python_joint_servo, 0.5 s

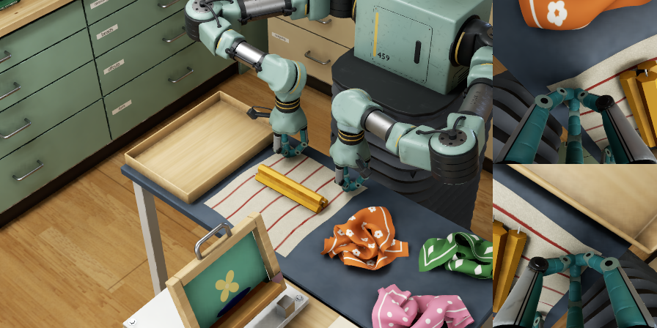R joints 91 38 -103 133 -127 96 66, 351 -145 11, 0 0 -100, -100 0 0, 0, tips 0 -5 142, 5 4 143, -5 4 143. L joints 89 22 -99 125 -127 100 73, 354 48 16, 0 0 -100, 100 0 0, 0, tips 0 6 148, 6 -5 148, -6 -5 148. Torso joints 298. Base. Camera 1498 854 1324, -53 -53 -66, -68 73 -5
right.servo_j([1.584, 0.665, -1.803, 2.321, -2.225, 1.678, 1.158])
right.gripper.move(0.000)
right.move_thumb(0.000, -0.005, 0.142)
right.move_index(0.005, 0.004, 0.143)
right.move_middle(-0.005, 0.004, 0.143)
left.servo_j([1.547, 0.376, -1.723, 2.185, -2.220, 1.744, 1.277])
left.gripper.move(0.000)
left.move_thumb(0.000, 0.006, 0.148)
left.move_index(0.006, -0.005, 0.148)
left.move_middle(-0.006, -0.005, 0.148)
torso.move(0.298)
base.move(0.000, 0.000, 0.000)

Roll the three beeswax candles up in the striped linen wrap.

right.servo_j([1.580, 0.664, -1.805, 2.317, -2.227, 1.675, 1.157])
right.gripper.move(0.031)
right.move_thumb(0.000, 0.017, 0.126)
right.move_index(-0.023, -0.013, 0.115)
right.move_middle(0.024, -0.013, 0.115)
left.servo_j([1.541, 0.375, -1.727, 2.179, -2.223, 1.740, 1.276])
left.gripper.move(0.045)
left.move_thumb(0.000, -0.028, 0.124)
left.move_index(-0.032, 0.018, 0.112)
left.move_middle(0.031, 0.018, 0.112)
